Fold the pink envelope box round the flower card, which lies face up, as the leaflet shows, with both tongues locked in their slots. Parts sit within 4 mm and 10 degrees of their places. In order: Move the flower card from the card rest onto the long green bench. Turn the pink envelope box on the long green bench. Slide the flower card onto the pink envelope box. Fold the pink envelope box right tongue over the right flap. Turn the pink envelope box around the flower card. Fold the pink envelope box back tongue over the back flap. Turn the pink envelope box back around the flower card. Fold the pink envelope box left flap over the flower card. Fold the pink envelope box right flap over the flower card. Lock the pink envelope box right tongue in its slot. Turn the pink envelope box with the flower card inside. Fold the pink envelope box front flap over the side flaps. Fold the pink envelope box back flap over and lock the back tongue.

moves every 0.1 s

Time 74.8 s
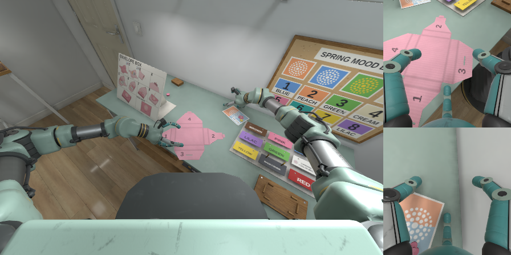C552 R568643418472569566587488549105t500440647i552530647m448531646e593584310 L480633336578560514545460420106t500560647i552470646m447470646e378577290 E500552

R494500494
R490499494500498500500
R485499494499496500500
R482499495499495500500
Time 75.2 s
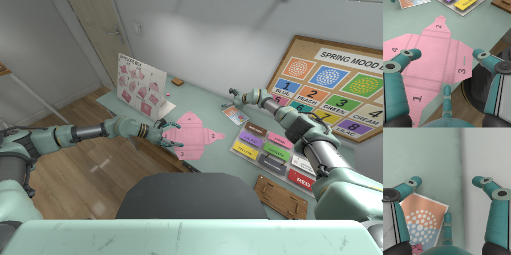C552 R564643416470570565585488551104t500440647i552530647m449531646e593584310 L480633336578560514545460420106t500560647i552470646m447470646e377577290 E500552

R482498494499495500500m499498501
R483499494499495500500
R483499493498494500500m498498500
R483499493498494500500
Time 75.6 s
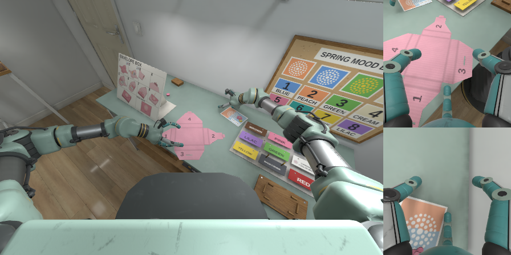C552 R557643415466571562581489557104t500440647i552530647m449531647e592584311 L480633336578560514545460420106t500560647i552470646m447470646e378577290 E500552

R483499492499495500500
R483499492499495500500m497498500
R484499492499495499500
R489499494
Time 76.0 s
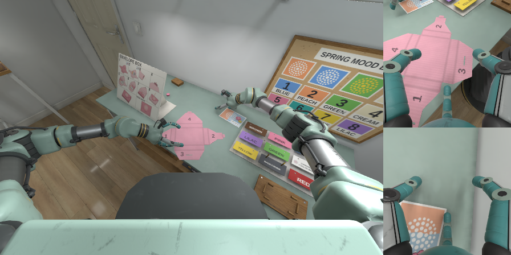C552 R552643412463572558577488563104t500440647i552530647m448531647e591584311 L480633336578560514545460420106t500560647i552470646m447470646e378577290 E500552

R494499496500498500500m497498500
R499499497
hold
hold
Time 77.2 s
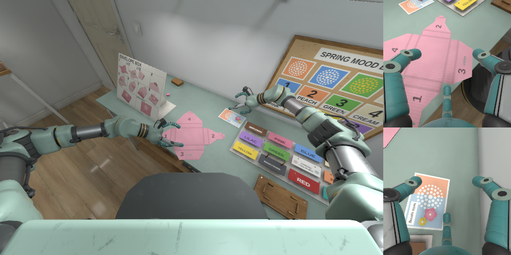C552 R572636398447572545578521558105t500440647i552530647m447530647e607581303 L480633336578560514545460420106t500560647i552470646m447470646e377577290 E500552

R536496475489502513500
R528502478491502510500
R515509484
R505511490
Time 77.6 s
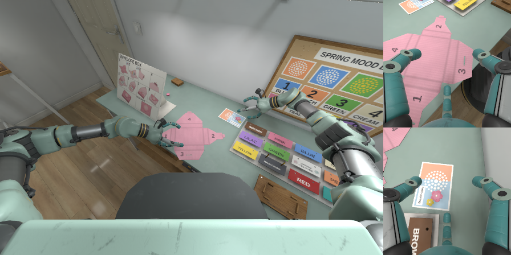C552 R581638391440569539576535554105t500440647i552530647m447530647e611581299 L480633336578560514545460420106t500560647i552470646m447470646e377577290 E500552

R498510495
R496507497500500500500
R494504500
R493500503
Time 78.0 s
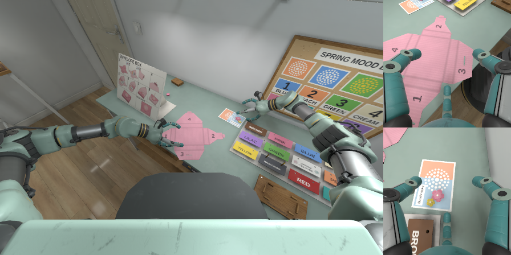C552 R580641391440569539576536554104t500440647i552530647m448530647e610583299 L480633336578560514545460420106t500560647i552470646m447470646e377577290 E500552

R492498508501501501500
R490498513502502503500
R488498515503503504500
R487497515503503504500
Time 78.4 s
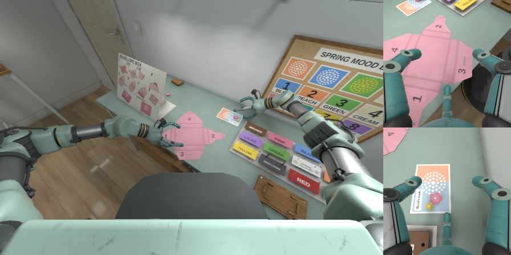C552 R577641396438566542576537553104t500440647i552530647m448530647e605583303 L480633336578560514545460420106t500560647i552470646m447470646e377577290 E500552

R487497514503503504500
R486497513503503504500
R486497512503503504500
R485497511503503503500
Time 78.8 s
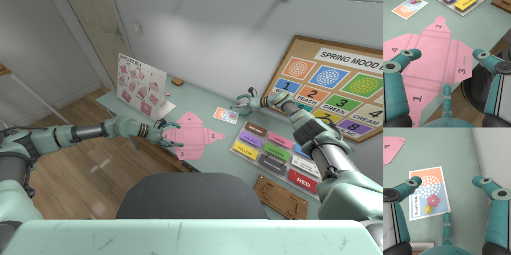C552 R572640402437562547576539551104t500440647i552530647m448530647e599584306 L480633336578560514545460420106t500560647i552470646m447470646e377577290 E500552

R484498510502503502500
R483498510
R481498509500502500500m499501500
R482498508500503500500
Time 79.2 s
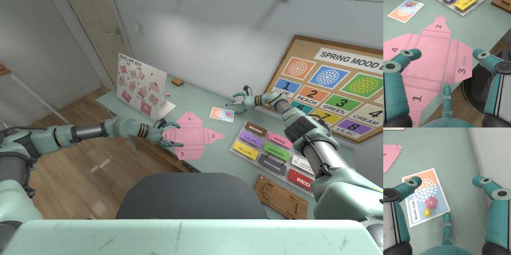C552 R565640407437560549577540550104t500440647i552530647m448530647e593585310 L480633336578560514545460420106t500560647i552470646m447470646e377577290 E500552

R488498504
hold
hold
R499498497
Rm498500500
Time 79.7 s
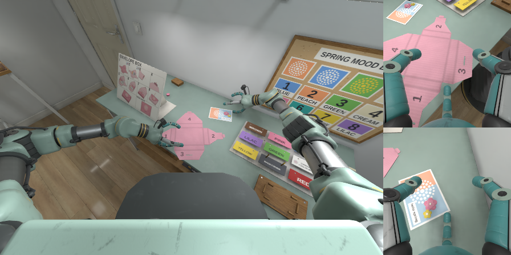C552 R564640408438560550578540548104t500440647i552530647m448530647e592585310 L480633336578560514545460420106t500560647i552470646m447470646e377577290 E500552

hold
hold
R499498496
R498498495
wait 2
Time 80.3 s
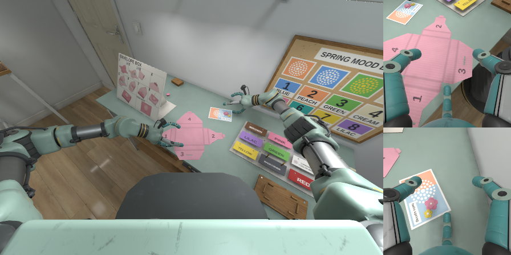C552 R563640407438560550578540548104t500440647i552530647m448530647e593585309 L480633336578560514545460420106t500560647i552470646m447470646e378577290 E500552

hold
R498491497501499499500
R495486497503498496500m498501499
R485487501505495492500m500500499
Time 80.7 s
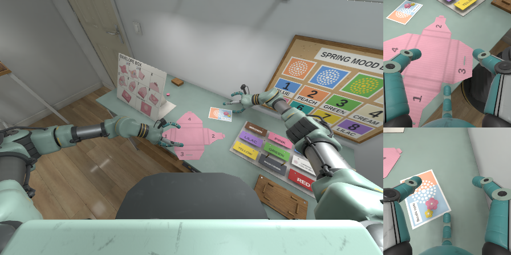C552 R563638407439561550578538550105t500440647i552530647m447530647e595585308 L480633336578560514545460420106t500560647i552470646m447470646e378577290 E500552

R474493504507492487500m501500500
R465498507508490485500
R464500508509490484500
R464499509509491484500
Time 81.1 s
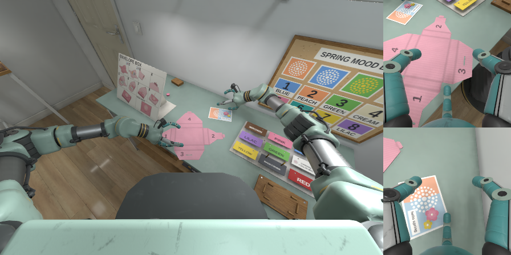C552 R552637410444567550577518561105t500440647i552530647m447530646e591583311 L480633336578560514545460420106t500560647i552470646m447470646e378577290 E500552

R465500508508491484500
R465500508508491484500
R466502507508491485500
R472506505507493488500
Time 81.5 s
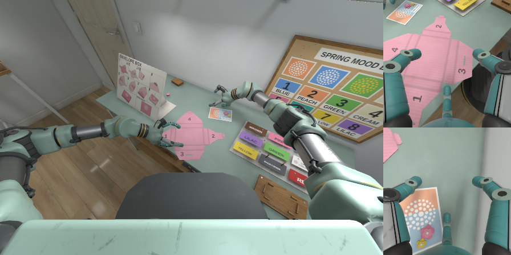C552 R539638414453572551570496571105t500440647i552530647m447530647e583581316 L480633336578560514545460420106t500560647i552470646m447470646e378577290 E500552

R479511502504496493500
R489512499
R495510497500499499500
R498504494
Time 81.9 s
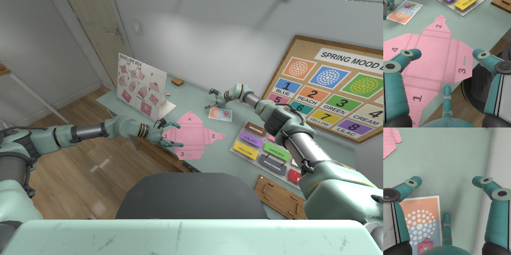C552 R534643415455573551567489573105t500440647i552530647m447530647e577582317 L480633336579560514545460420106t500560647i552470646m447470646e378577290 E500552

R498501490
R496500484500498499500
R493500479499496499500
R492499476498494499500m498498500
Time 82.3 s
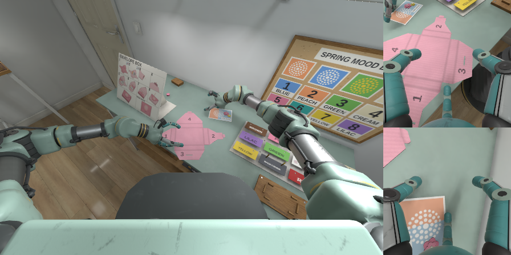C552 R532644411455574550565488575104t500440647i552530647m449531647e581583316 L480633336579560514545460420106t500560647i552470646m447470646e378577290 E500552

R492499475498493499500m497498500
R493499475498493499500
R493499475498493499500
R494499475498493499500m497498500
